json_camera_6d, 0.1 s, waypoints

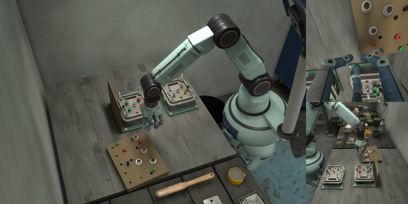R -6 106 1515, 1 69 73, -96 -20 20, 22, tips 0 -19 147, 16 10 147, -16 9 147. Base. Camera 1287, 1 -69 -73
{"arm": {"position": [-0.006, 0.106, 1.515], "rotation": [-0.283, 0.701, -0.655, -0.959, -0.200, 0.200], "gripper": 0.022, "thumb": [0.000, -0.019, 0.147], "index": [0.016, 0.010, 0.147], "middle": [-0.016, 0.009, 0.147]}, "base": [0.000, 0.000, 0.000]}

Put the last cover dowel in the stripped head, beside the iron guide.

{"arm": {"position": [-0.036, 0.142, 1.495], "rotation": [-0.357, 0.678, -0.642, -0.934, -0.258, 0.247], "gripper": 0.022, "thumb": [0.000, -0.019, 0.147], "index": [0.017, 0.010, 0.147], "middle": [-0.017, 0.010, 0.147]}, "base": [0.000, 0.000, 0.000]}
